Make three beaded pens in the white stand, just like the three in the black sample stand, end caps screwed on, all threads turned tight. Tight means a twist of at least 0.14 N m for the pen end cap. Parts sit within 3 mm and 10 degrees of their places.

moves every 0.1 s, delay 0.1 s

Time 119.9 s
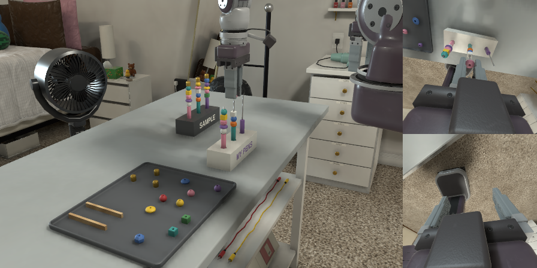C521 R615555527500600501573500569094e632440491 L519565490500600500547500588019e544456450

L501504498
L500505499
L500505499
L500503499
hold
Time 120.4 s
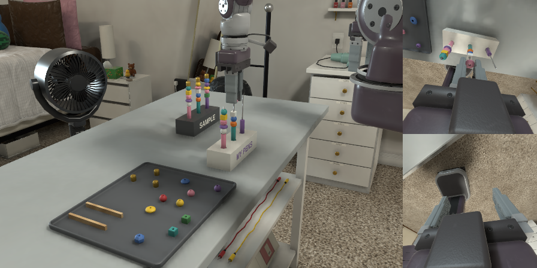C521 R615555527500600501573500569094e632440491 L519568490500600500547500588019e544458451

hold
L501505499
L501512499
L500513499
L500509499500500500509
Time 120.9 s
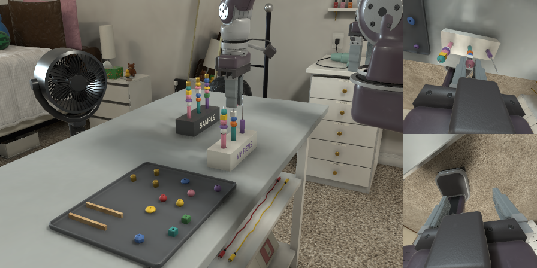C521 R615555527500600501573500569094e632440491 L519572490500600500547500588019e543460453

L500504499
hold
hold
L501497499
L501488499
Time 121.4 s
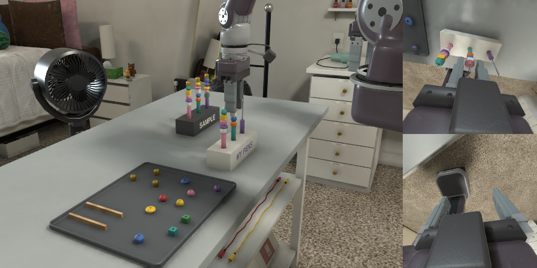C521 R615555527500600501573500569094e632440491 L519573490500600500547500588028e543461453

L499479498
L495474489
L491474479
L485483467
L480495458
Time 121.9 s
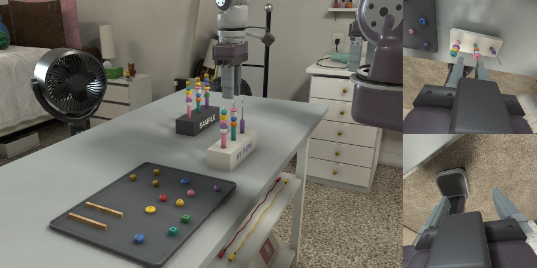C521 R615555527499600500573500569094e632440491 L515562481500600501548500588028e543452444

L478503455
L478508456
L479514457
L481521459
L482527462
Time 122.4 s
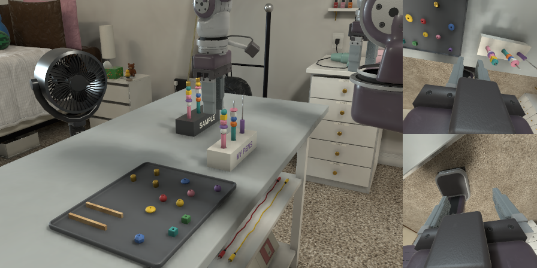C521 R615555527499600500573500569094e632440491 L503568458500600501547499588028e533453434

L483530463
L483531464
L484532464
L483533465
L484532466
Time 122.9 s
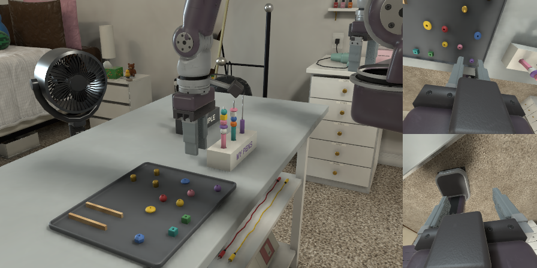C521 R615555527499600501573500569094e632440491 L493586439500600500547500588028e519464427

L485530467
L487526471
L490520478
L494512486
L497505493
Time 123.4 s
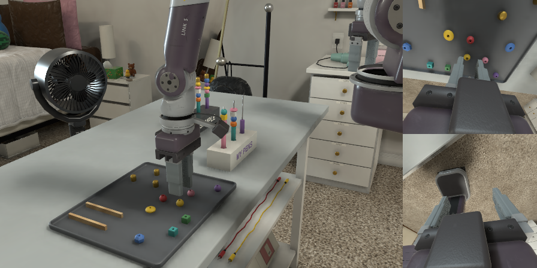C521 R614555527500600501573500569094e632440491 L486598426500600500547500588028e510475419

hold
L501500499500500500500
hold
L500499500
L500500500
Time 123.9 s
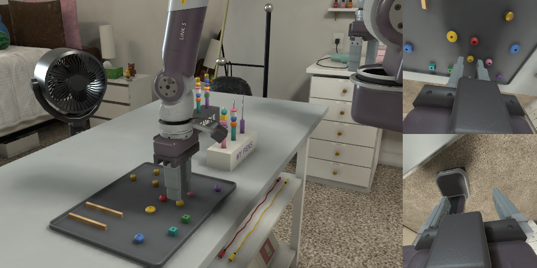C521 R614555527500600501573500569094e632440491 L486599425500600500547500588028e509476419

L501507500
L502514501
L501513501
L500509500
L501504499
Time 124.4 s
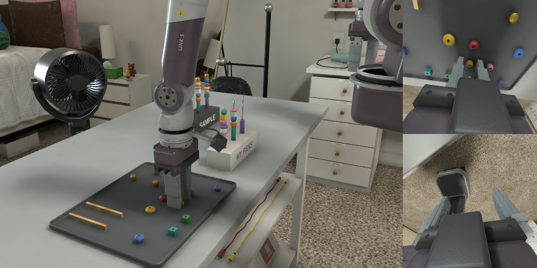C521 R614555527500600501573500569094e632440491 L486605425500600500547500588028e507481420

hold
hold
L501499500500499500484
hold
hold
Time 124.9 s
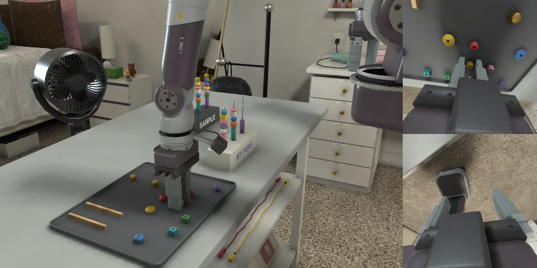C521 R614555527500600501573500569094e632440491 L486605425500600500547500588014e507481420

hold
L501497500
L502488501
L503477504
Re500500499 L508469515e512472510
L515465527
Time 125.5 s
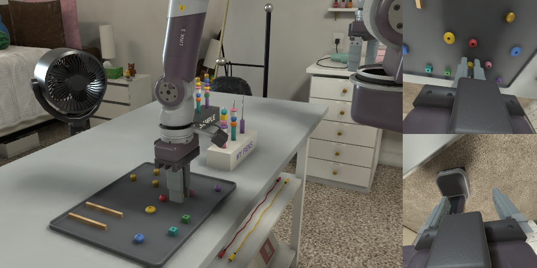C521 R614555527500600501573500569094e632441491 L487598427500600500547500588014e511473422

L517465534
L518465536
L519465536
L518465536
L518465536
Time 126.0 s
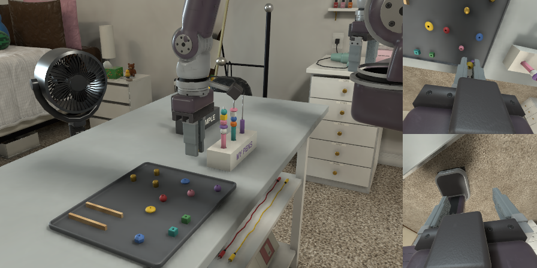C521 R615555527500600501573500569094e632441491 L496579446499600500547501588014e525458432

Re498498503 L519466537e516489507
L520470539
L521475541
L522484544500501500500
L523491547
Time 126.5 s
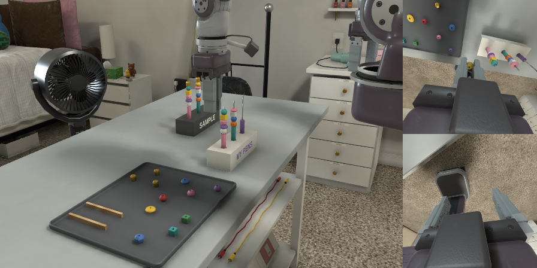C521 R615555527500600501573500569094e632440492 L507563468499600500547501588014e539451439

L522497545
L520499541
L515500531
L510500519
L505500509
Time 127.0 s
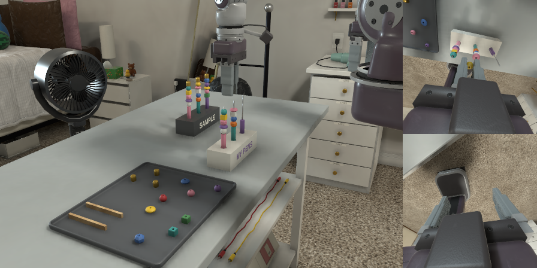C521 R615555527500600501573500569094e632440492 L517562488499600499547501588014e544454449

hold
hold
hold
L501500500
L502502499
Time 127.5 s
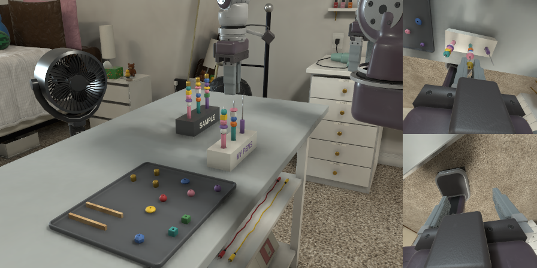C521 R615555527500600501573500569094e632440492 L518562490500600500547500588014e544455450

L502504499
L501505499
L501504499
L502504498
L502504498
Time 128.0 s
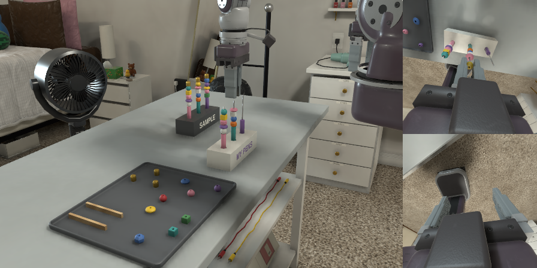C521 R615555527500600501573500569094e632440492 L519565490500600500547500588014e544456451

L501504499
L500505499
L500505499
L500503499
hold
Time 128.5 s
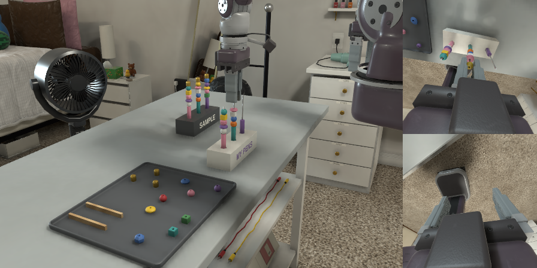C521 R615555527500600501573500569094e632440492 L519568490500600500547500588014e544458452

hold
hold
L501506499
L501512498500500500509
L500508499
L500502499
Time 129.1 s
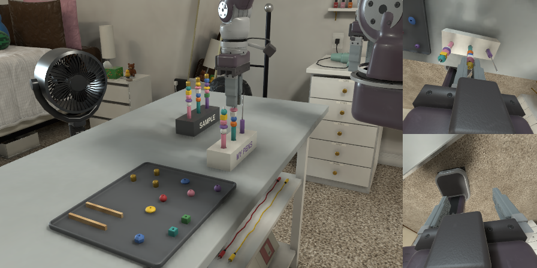C521 R615555527500600501573500569094e632440492 L519571490500600500547500588023e543460453

hold
L501497498
L501487499
L500477496
L494477482
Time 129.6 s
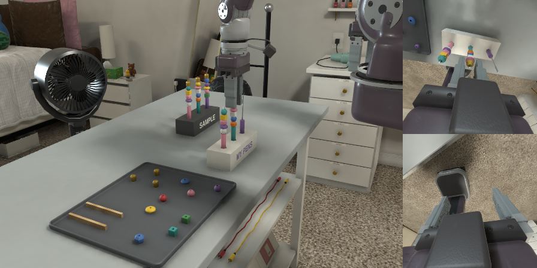C521 R615555527500600501573500569094e632440492 L519568489500600500547500588023e544456451

L488483466
L485491456
L483498450
L483506449
L484512450
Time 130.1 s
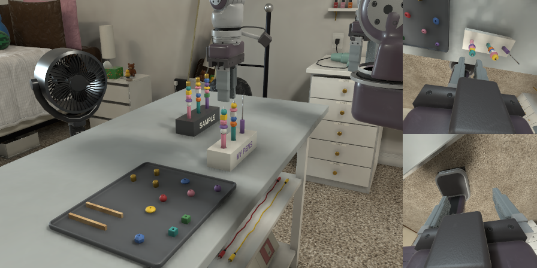C521 R615555527500600500573500569094e632440492 L511563469500600501547500588023e540449437

L484518452
L485523455
L486527456500500500500
L486529456
L486529457
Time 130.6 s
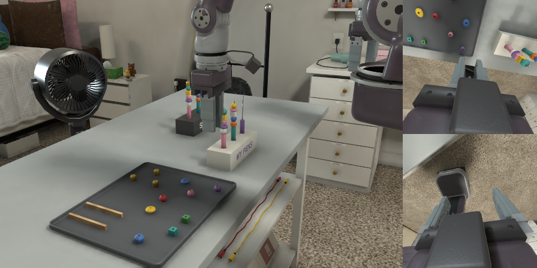C521 R615555527499600500573500569094e632440492 L502575444501600501547499588023e527456427

L485530457
L486530457
L486529457
L487528459
L487526462
